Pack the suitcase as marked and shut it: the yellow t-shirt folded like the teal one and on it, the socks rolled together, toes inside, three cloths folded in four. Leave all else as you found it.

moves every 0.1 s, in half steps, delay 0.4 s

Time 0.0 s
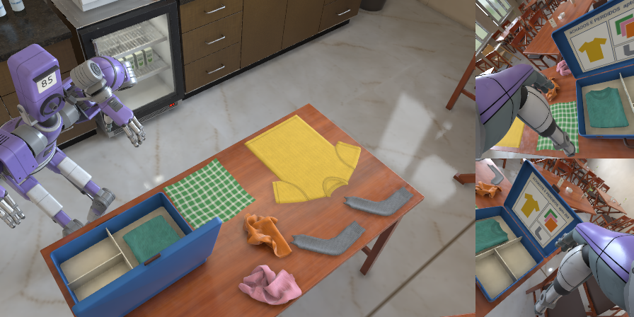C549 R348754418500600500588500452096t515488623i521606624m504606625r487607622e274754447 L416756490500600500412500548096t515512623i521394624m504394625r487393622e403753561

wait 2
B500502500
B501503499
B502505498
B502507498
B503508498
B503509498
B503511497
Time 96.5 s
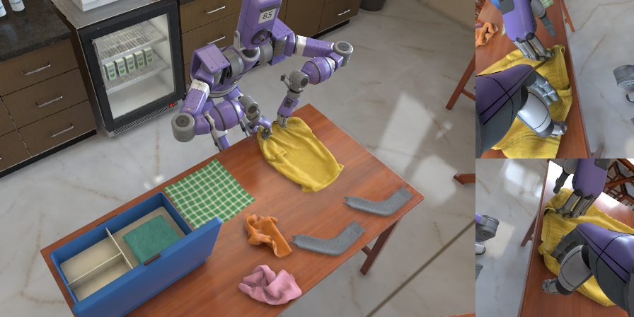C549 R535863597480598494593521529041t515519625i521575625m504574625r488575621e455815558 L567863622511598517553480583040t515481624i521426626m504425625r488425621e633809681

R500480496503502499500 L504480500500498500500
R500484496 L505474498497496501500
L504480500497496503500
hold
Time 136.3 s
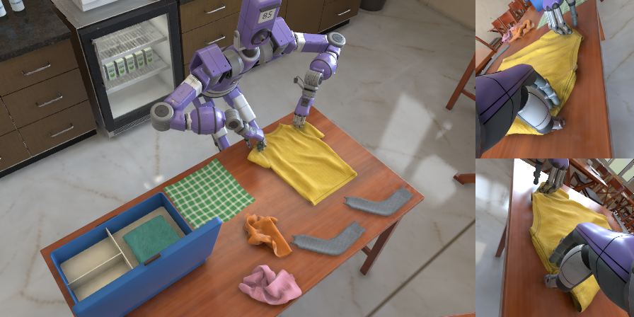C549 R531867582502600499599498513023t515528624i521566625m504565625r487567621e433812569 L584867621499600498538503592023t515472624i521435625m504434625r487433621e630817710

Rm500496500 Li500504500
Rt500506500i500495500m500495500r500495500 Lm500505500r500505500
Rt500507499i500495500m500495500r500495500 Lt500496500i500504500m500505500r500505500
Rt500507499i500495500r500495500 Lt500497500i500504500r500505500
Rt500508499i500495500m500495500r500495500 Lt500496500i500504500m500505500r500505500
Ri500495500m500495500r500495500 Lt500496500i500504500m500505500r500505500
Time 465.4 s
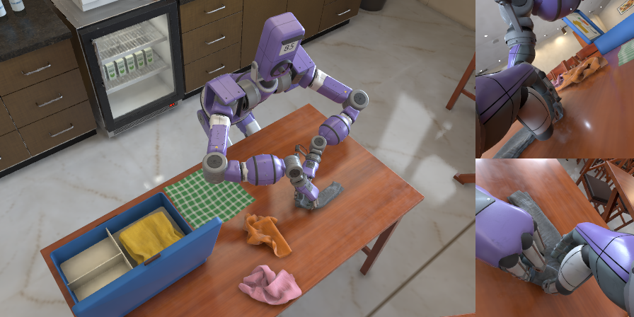C549 R580862506488599511592515465043t515518625i521576625m504575625r488575622e488812504 L576865517478577440527564572000t521456580i517452625m506457574r490460566e644829617

R496482500493500480500
R490486503493500475500
R480490507492500473500
R470494511490500472500
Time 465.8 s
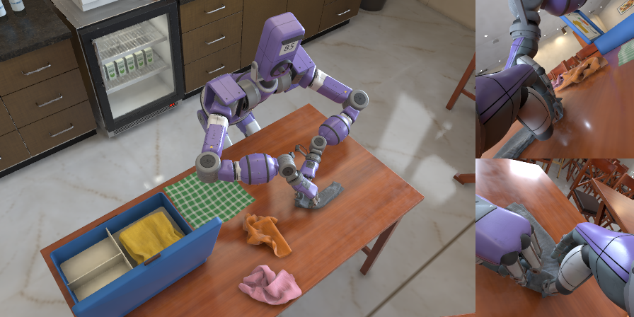C549 R581858506503600508594500465042t515518625i521575625m504575625r488575622e481813505 L576865517478577440527564572000t521456580i517452625m506457574r490460566e644829617

R467498513488500471500
R469504513488500471500
R471516512488500471500
R476526512487502473500
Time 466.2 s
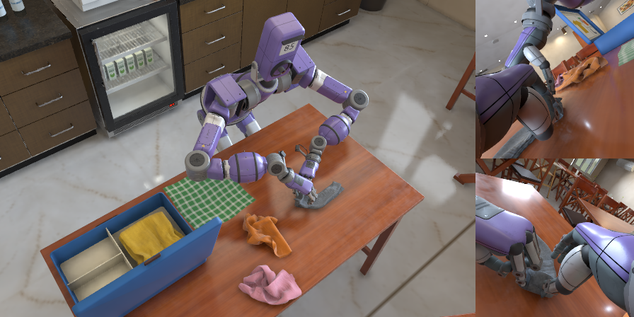C549 R578856507520598502592482465042t515518625i521575625m504575625r488576622e473814508 L576865517478577440527564572000t521456580i517452625m506457574r490460566e644829617

R485528509490502483500
R496526505493500491500
R500520500496500494500
R500514500
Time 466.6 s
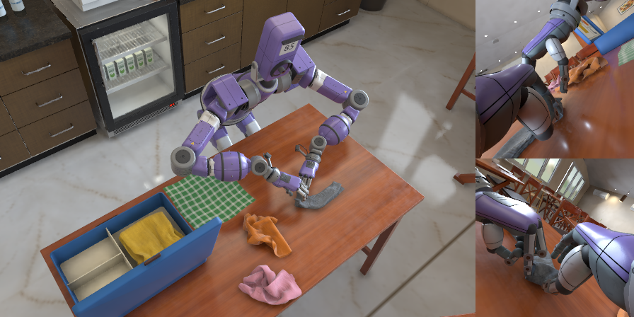C549 R572858509541591493585459468042t515518625i521575625m504575625r488576622e458817515 L576865517478577440527564572000t521456580i517452625m506457574r490460566e644829617

R500508500
hold
hold
hold
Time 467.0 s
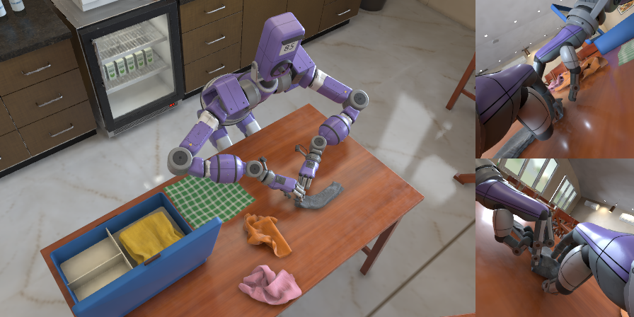C549 R571863510547587488582452469042t515518625i521575625m504575625r488576622e454821518 L576865517478577440527564572000t521456580i517452625m506457574r490460566e644829617

R506502500497502501500t500507500i500495501m500494500r500494500
R511504500496502500500t500513500i500490501m500488500r500488500
R509504499t500513500i500489500m500488500r500487500
R505504498i500490500m500491500
R504502500t500505498i500495499m500498499r500494499
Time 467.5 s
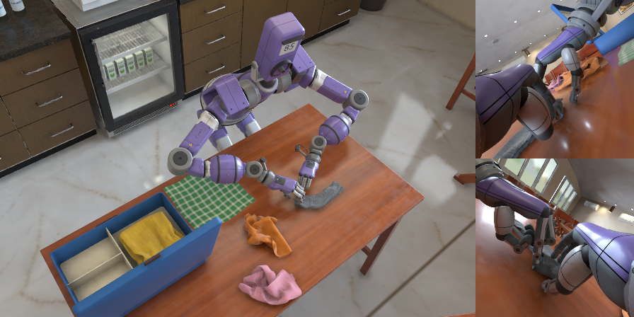C549 R571863510547587488582452469042t515518625i521575625m504575625r488575622e455822518 L576865517478577440527564572000t521456580i517452625m506457574r490460566e644829617

R504502500t501509497i500493498m500497499r500495500
R505502498t501509497m500497499r500495500
R503504497
R503504499
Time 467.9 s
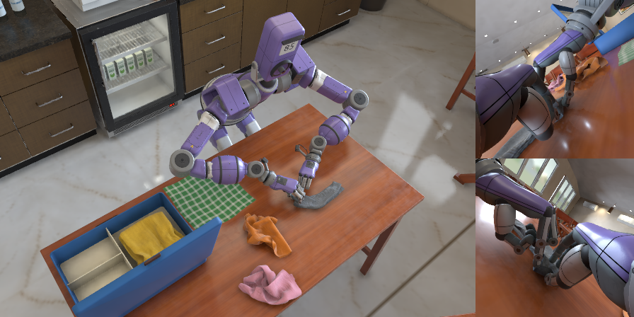C549 R573864510547587486582451469017t515532625i521563626m504562626r488562622e456823517 L576865517478577440527564572000t521456580i517452625m506457574r490460566e644829617

R503502499
R504502500t500501500
R504504500
Ri500498500
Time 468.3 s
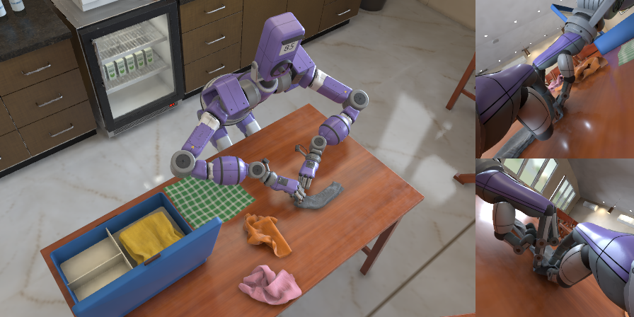C549 R574865509547587486582451469004t516540622i521558624m504560625r488557622e457824517 L576865517478577440527564572000t521456580i517452625m506457574r490460566e644829617

Rt500502500r500499500
hold
Rm500499500
Ri500498500r500499500
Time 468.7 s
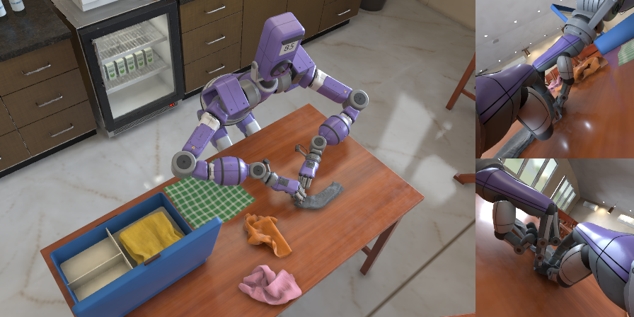C549 R575865509547587486582451469004t516540622i521558624m504559624r488557622e458825517 L576865517478577440527564572000t521456580i517452625m506457574r490460566e644829617

hold
Rt500502500m500499500r500499500
hold
Rt500501500r500499500
Rt500499500r500498500 L500494504e504486500
Ri500499500 L503488510503500499500e508474501
Rt500498500 L507482516505500498500
R500500500i500501500 L511480520505500498500
L517480526508500497500
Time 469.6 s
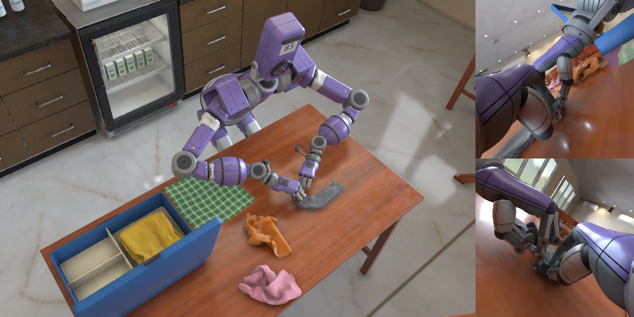C549 R575865509547587486582451469003t516540623i521558625m504558625r488555622e458825517 L576865518478577440527564572000t521456580i517452625m506457574r490460566e645828617

Rt500499501 L524480531510500497500
L534480538510502496500
Rt500502500i500499500 L542482541510502496500
Rt500502499 L539484537508500497500
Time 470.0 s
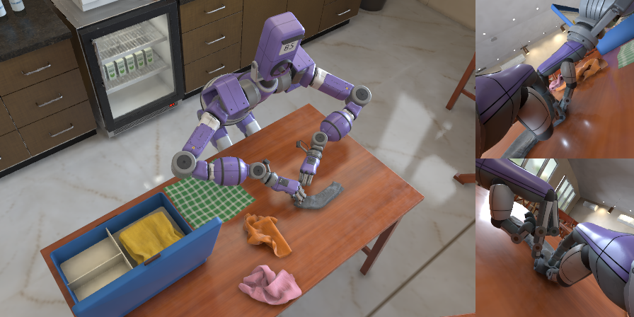C549 R575865509547587486582451469005t515538623i521557625m504558625r488553622e458825517 L578861521479579443528561574000t521456580i517452625m506457574r490460566e647820620

Rt500501499 L529490529505500498500
Rt500499500 L516496515504500500500
hold
hold
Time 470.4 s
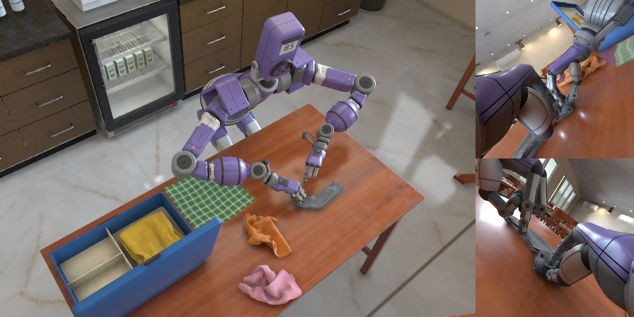C549 R575865509547587486582451469005t515538624i521558625m504558625r488553622e458825517 L586857530481584449530555578000t521456580i517452625m506457574r490460566e651809629

Ri500501500
R501500498501500503500t500499500
R503496499503500510500
R507492499502500516500
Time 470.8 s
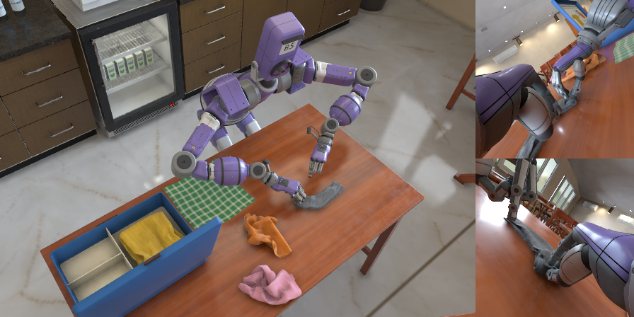C549 R575865509547587486582451469005t515537624i521557625m504558625r488553622e458825517 L589856533481585450530553579000t521456580i517452625m506457574r490460566e651807631

R509488499504500523500t500501500i500499500e531474476
R509486499508500529500t500503500e542468472
R510486497509498532500i500498500
R512490498509498532500i500499500
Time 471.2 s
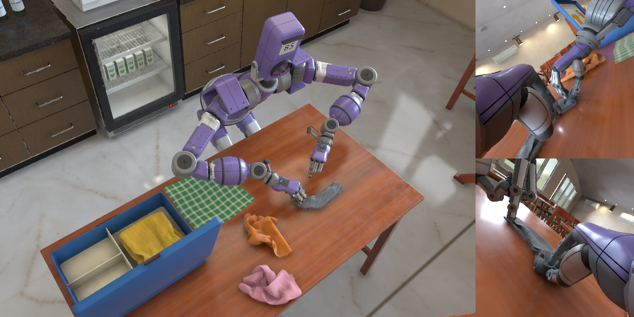C549 R575865509543589487584455469007t515537624i521558625m504558625r488553622e460823515 L589856533481585451530553579000t521456580i517452625m506457574r490460566e651807631

R512492498510498530500
R510494497510498530500t500499500
R510494497511496532500
R510496497511496530500
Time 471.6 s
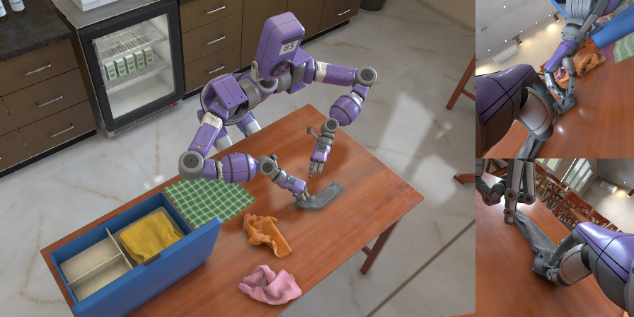C549 R576863509525596491591473468005t515538624i521557625m504558625r488553622e467818510 L589856533481585451530553580000t521456580i517452625m506457574r490460566e651807631

R510496497510498530500
R510496496509498532500
R510498496511496532500i500501500
R510500496510496530500t500499500
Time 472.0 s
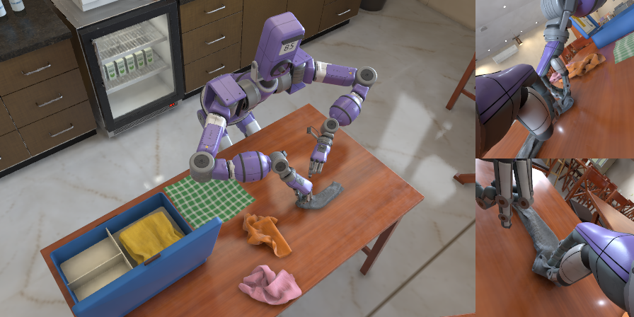C549 R578861509499600500595501469005t515538624i521557625m504558625r488553622e481813505 L589856533481585451530553580000t521456580i517452625m506457574r490460566e651807631

R512502496508496529500e562480497
R512502498509496532500
R512502496509496532500
R512504496507496531500
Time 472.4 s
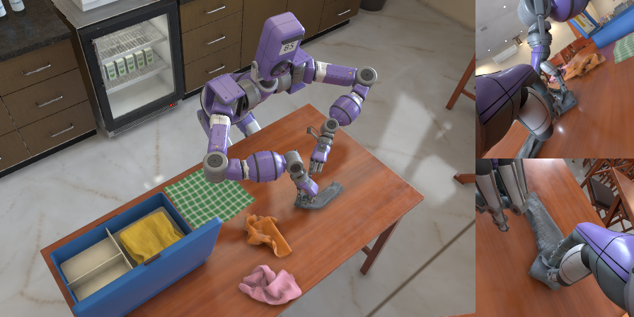C549 R579861508476597507593525472005t515538624i521557625m504558625r488553622e495810503 L589856533481585451530553580000t521456580i517452625m506457574r490460566e651807631

R512504496507496531500
R512504496507496531500
R512506498507496531500
R512506498507496531500
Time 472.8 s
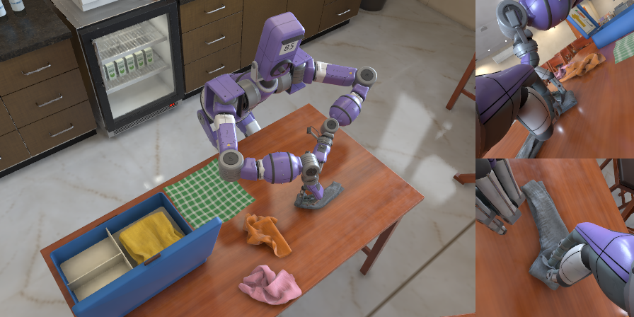C549 R581861508454588512585548478006t515537624i521558625m504558625r488553622e509807504 L589856533481585451530553580000t521456580i517452625m506457574r490460566e651807631

R512508498507496531500t500498501i500501501m500501501r500506500
R509508499506496528500
R506508500505498524500i500501500
R504506500502498516500
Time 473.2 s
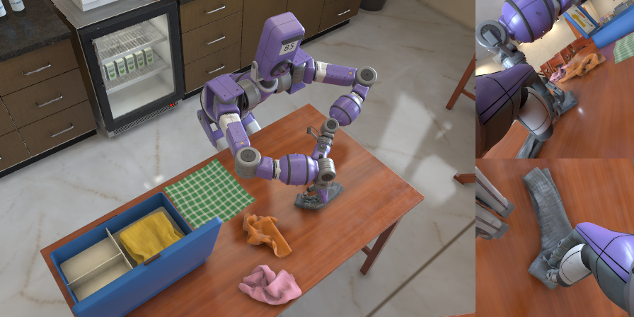C549 R582862507434573515571568483006t515537624i521558625m504558625r488553622e525807508 L589856533481585451530553580000t521456580i517452625m506457574r490460566e651807631

R503504499501498509500
hold
hold
hold
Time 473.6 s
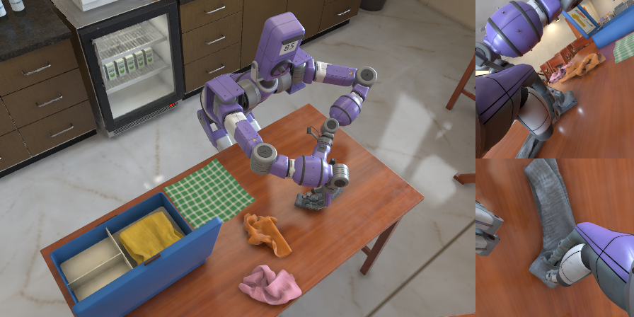C549 R584863507420558517557581488009t515535625i521559626m504558625r488559622e537808514 L589856533481585451530553580000t521456580i517452625m506457574r490460566e651807631

R497498501499502493500t500497499i500502500m500505500r500503500 L504498495
R496498500496504483500 L507496488
R494496500495504476500m500506500 L508496480e498488484
R494496500494506472500t500499500 L510498474e497488480
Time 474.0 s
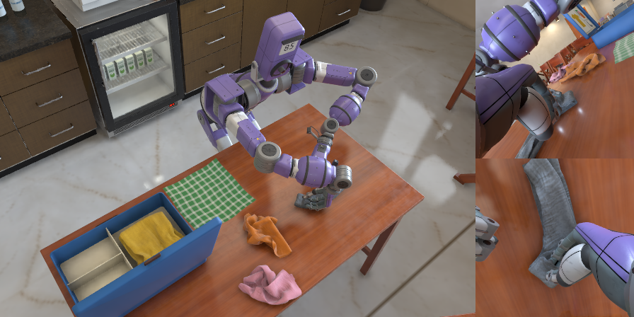C549 R584863507419556517555583489009t515535625i521559625m504558625r488559622e538808515 L589856533481585451530553579000t521456580i517452625m506457574r490460566e651807631

R495496502493506469500m500504501 L512500470
R493498501493506469500e436494476 L513500468
R493496501492506471500 L513498467
R493496501491506468500m500498500 L515502463
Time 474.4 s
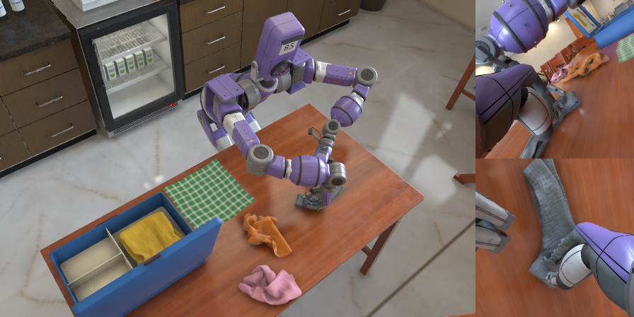C549 R583862507430569516567572484015t515532624i521561625m504562625r488562622e527807509 L591855529481585450530553579000t521456580i517452625m506457574r490460566e651805628

R493500501491506468500 L514508460
R493502501492506471500 L515512457
R493502501492506471500 L516516455
R493502501492506471500m500499500 L514518454
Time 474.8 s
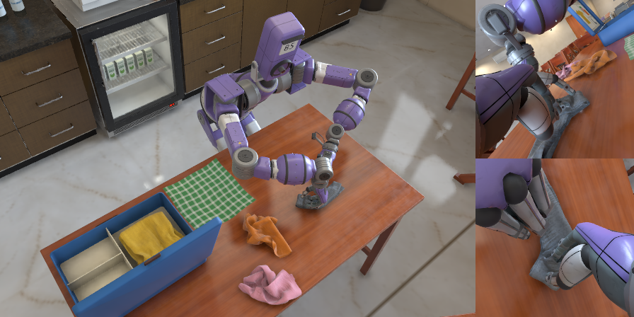C549 R583862508446583514580556478016t515532624i521561625m504564625r488562622e517806506 L593855523481585451530553579000t521456580i517452625m506457574r490460566e650804625

R495502502492506477500 L509516461
R497502503493504484500 L508512471
R497502501497502490500 L506506485
L502502494
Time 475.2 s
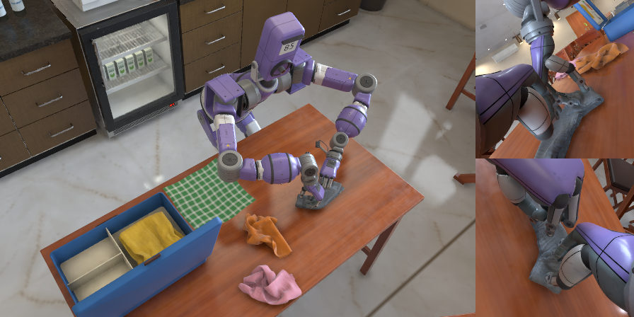C549 R582863508470595510590532470015t515532624i521561625m504562625r488562622e500809503 L597859512481585451530553580000t521456580i517452625m506457574r490460566e648807616

R500500500
hold
hold
L501504498
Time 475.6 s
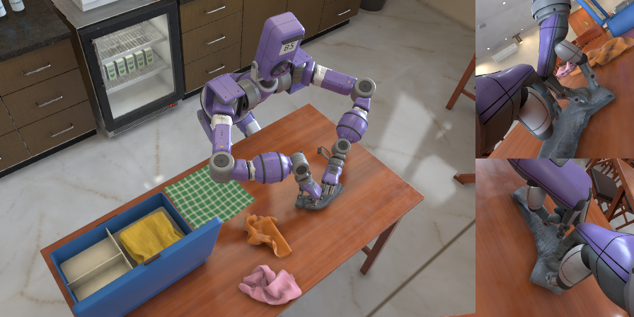C549 R582863508478597508591524467014t515532624i521561625m504561625r488562622e495810503 L598860508481585451530553580000t521456580i517452625m506457574r490460566e647808613

R500500500502500501500 L500508494
R500502500503500499500 L499512491
R500502500505502498500 L499514491
L500516496
R499500497504500500500 L499516497
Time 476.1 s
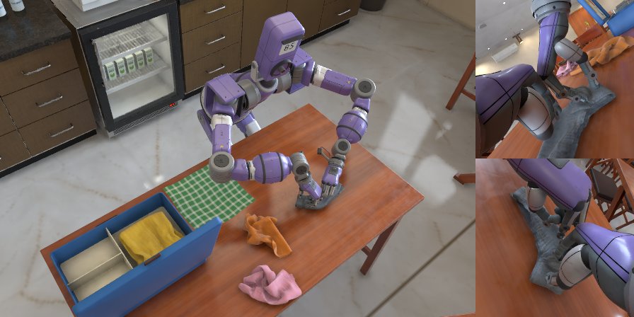C549 R582863508477597508591524467014t515532624i521561625m504561625r488562622e495810503 L598861507481585451530553580000t521456580i517452625m506457574r490460566e647809613

R499500497503500499500 L501514498
R500502500503502499500 L500512500
L500506500
R500500500
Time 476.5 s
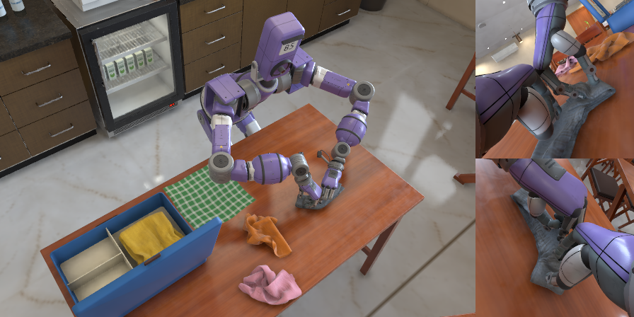C549 R582863508478597512591524468014t515532624i521561625m504561625r488562622e495811504 L598865506481585451530553580000t521456580i517452625m506457574r490460566e646812611

hold
hold
R497500501
R492500503
R490500504
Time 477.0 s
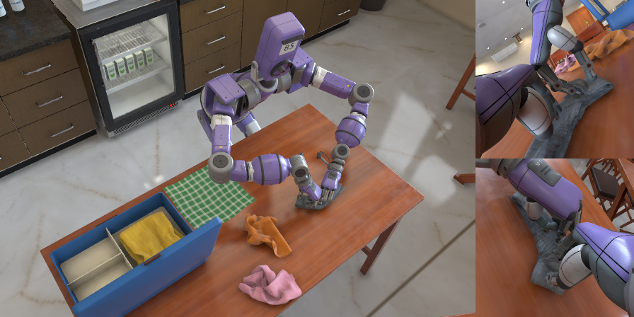C549 R582864508479597513591524467014t515532624i521561625m504561625r488562622e494811504 L598866505481585451530553579000t521456580i517452625m506457574r490460566e646814611

R488500504
R487500506501500503500
R487500506
R487500506
R487500506
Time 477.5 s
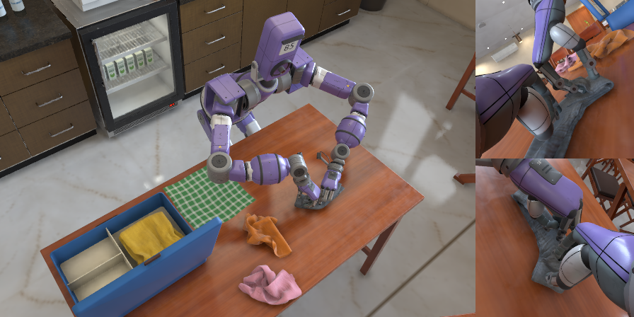C549 R580863509479597513591524467014t515532624i521561625m504561625r488562622e492811504 L598866505481585451530553579000t521456580i517452625m506457574r490460566e646814611

R488500504
R488500504501502503500
R487500506
R487500506
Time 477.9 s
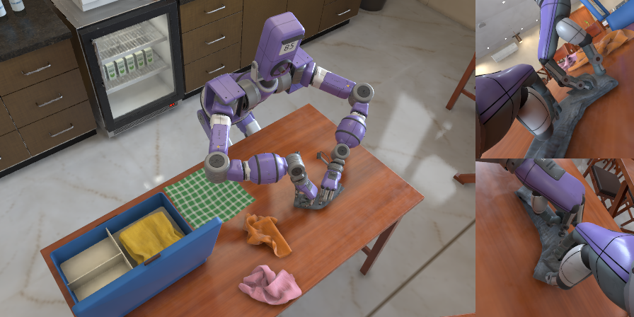C549 R577864510478597513591525467014t515532624i521561625m504561625r488562622e491811504 L598866505481585451530553579000t521456580i517452625m506457574r490460566e646814611

R487500506
R487500506
R488500504
R488500504501500503500
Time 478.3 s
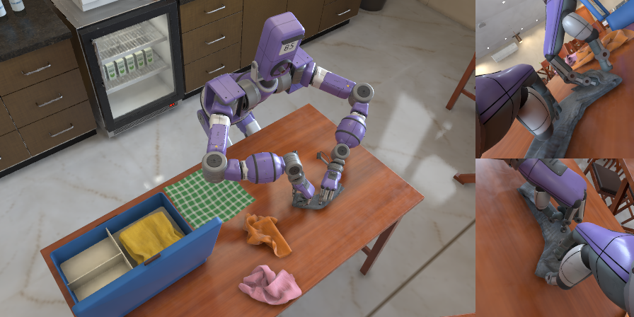C549 R574863511477596514590526466014t515532624i521561625m504561625r488562622e488811504 L598866505481585451530553579000t521456580i517452625m506457574r490460566e646814611

R490500504
R494500504
R497500501
Re498492499
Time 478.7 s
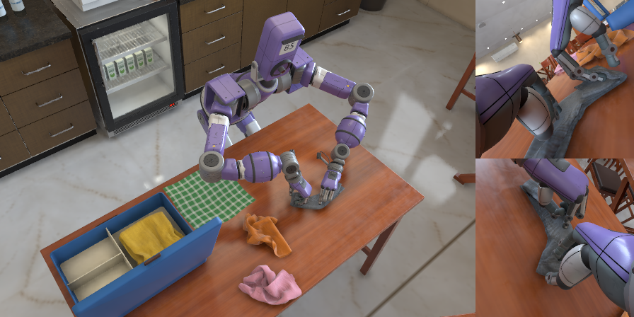C549 R572863512477596514590526466014t515532624i521561625m504561625r488562622e486811504 L598866505481585451530553579000t521456580i517452625m506457574r490460566e646814611

hold
hold
R500498500496502494500
R500498500493500486500
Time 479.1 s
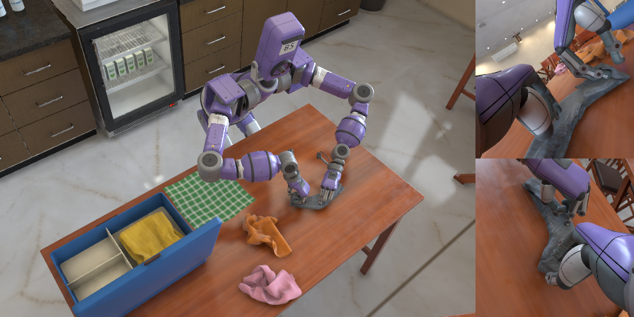C549 R570863512476596514590528467014t515532624i521561625m504561625r488562622e485810504 L598866505481585451530553579000t521456580i517452625m506457574r490460566e646814611

R500498500490498481500
R503498499488500476500
R504498500487500473500
R504498500487500473500
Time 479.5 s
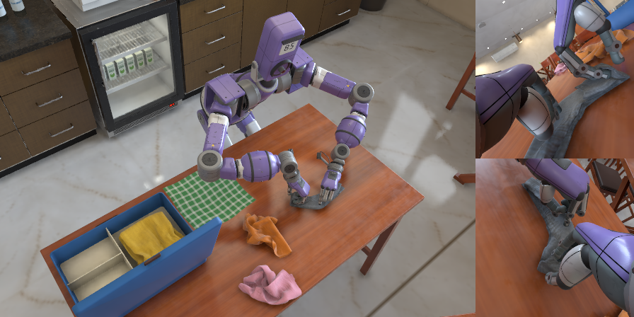C549 R570863512478597513590526466014t515532624i521561625m504561625r488562622e484810504 L598866505481585451530553579000t521456580i517452625m506457574r490460566e646814611

R505500498489500474500
R506502496489500474500
R508502497487500473500
R508502497488500476500
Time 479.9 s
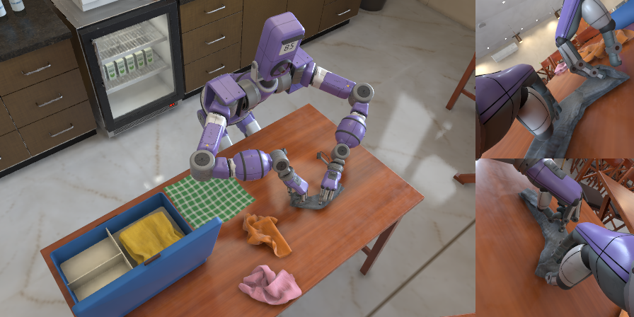C549 R572863512497600504594504465014t515532624i521561625m504561625r488562622e474813507 L598866505481585451530553579000t521456580i517452625m506457574r490460566e646814611

R505502498490500481500
R504504500493500484500
hold
R500500500499500497500
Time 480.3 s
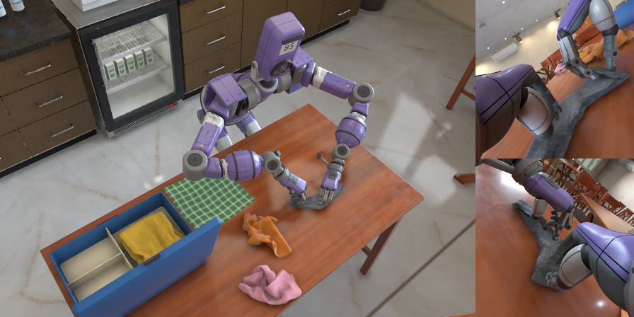C549 R574863511517598495592482465014t515532624i521561625m504561625r488562622e468816510 L598866505481585451530553579000t521456580i517452625m506457574r490460566e646814611

hold
hold
R503500499t500497500i500504500m500504500r500503500
R505500498t500491500i500509500m500509500r500509500
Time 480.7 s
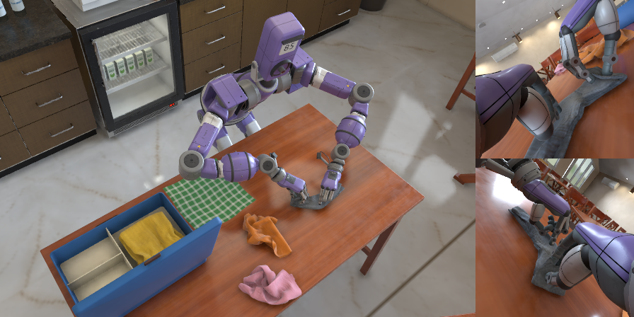C549 R575863511526596491590473466014t515532624i521561625m504561625r488562622e466818511 L598866505481585451530553579000t521456580i517452625m506457574r490460566e646814611

R505498498499500497500t500490500i500511500m500511500r500509500
R505498498498500495500r500508500
R505498498498500495500
R504498500499500493500m500501500
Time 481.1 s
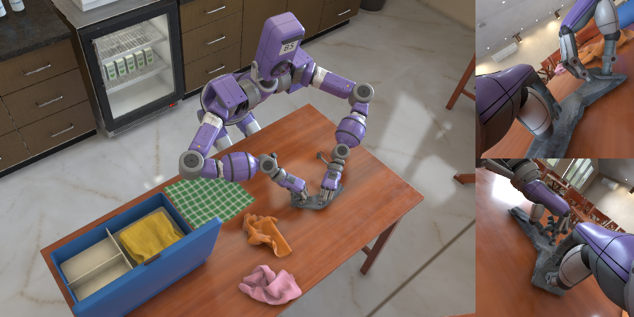C549 R575863510526596491590472466021t515529624i521564625m504565625r488565622e466818511 L598866505481585451530553579000t521456580i517452625m506457574r490460566e646814611

R503498499499500493500
R503498499496500494500
R503498499496500494500
R500498500499500493500
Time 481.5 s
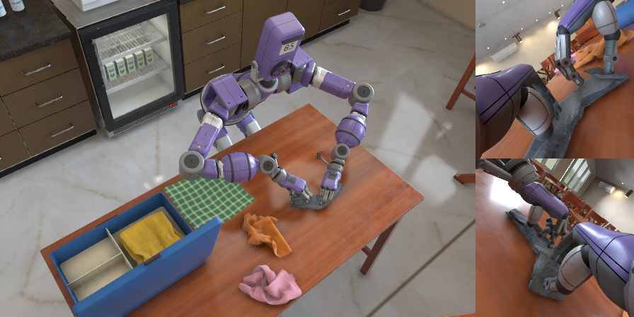C549 R577863510530595489589468467036t515522624i521572625m504573625r488573622e466819511 L598866505481585451530553579000t521456580i517452625m506457574r490460566e646814611

hold
hold
hold
hold
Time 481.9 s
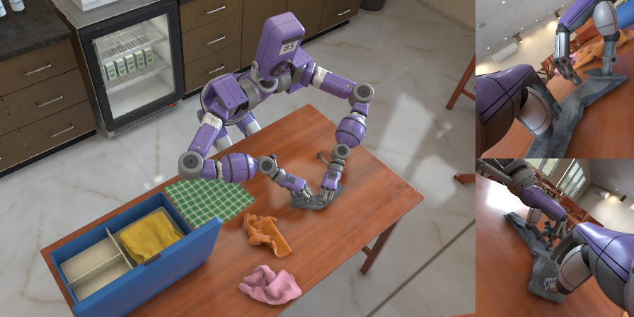C549 R577862510535593487587463468036t515522624i521572625m504573625r488573622e465820512 L598866505481585451530553579000t521456580i517452625m506457574r490460566e646814611

R496500500494502487500t500504500i500496500m500496500r500495500
R490498503490502477500t500510500i500491500m500490500r500489500
R487500506490500472500t500502500i500499500m500499500r500495500
R489502506490498472500t501507499i500497500m500499500r500496499
R491502505491500479500t500502500i500497500m500497500r500497499
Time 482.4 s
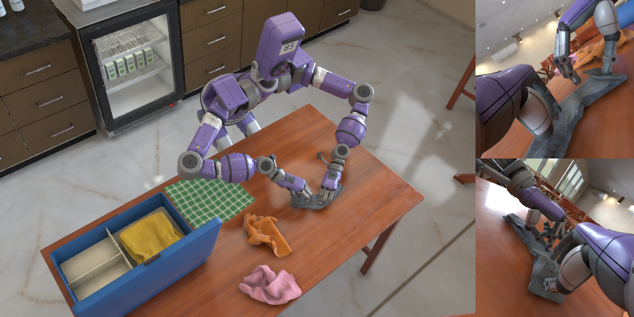C549 R577862509537592486586461468036t515522624i521572625m504573625r488573622e464820512 L598866505481585451530553579000t521456580i517452625m506457574r490460566e646814611

R493502501494500487500m500495500r500496500
R498502499500500504500t500502501i500495500m500495500
R503504499507500520500t500501500i500499500m500499500r500497500e517472479
R504502500511500526500t501506498i500496499m500499499r500496500
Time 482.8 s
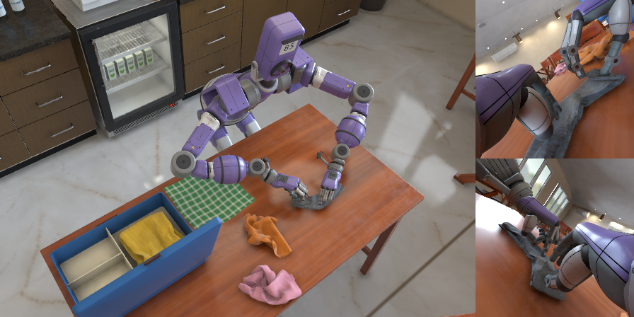C549 R575861510554582480577443471025t515528624i521568625m504568625r488565622e457824517 L598866505481585451530553579000t521456580i517452625m506457574r490460566e646814611

R503502497512500529500t500501500i500499500m500499500r500499500
R504502500511500530500t500504499i500497499m500498499r500497500
R504502500511500530500t500506499i500497499m500498500
R505502498512500529500i500496499
